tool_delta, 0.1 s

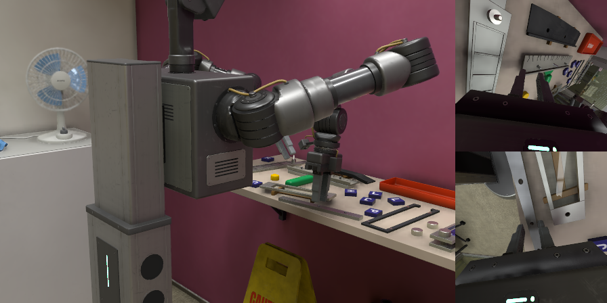R 248 434 1358, -11 98 -13, 65 17 74, 28. L 210 406 1759, 41 77 -49, 49 -64 -59, 24. Base. Camera 468, 0 22 98, 100 0 0

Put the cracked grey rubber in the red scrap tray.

R509514473498507500500 L500500500 B500500500
